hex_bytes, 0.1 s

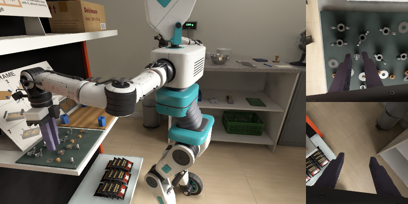R 26 302 1425, -25 89 38, 83 0 56, 58. L -381 410 546, -1 100 0, -2 0 100, 24. Base. Camera 435, -1 40 92, 100 1 0

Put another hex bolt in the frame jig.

8008008008008008008C48067FF81B800800800CFE800800800
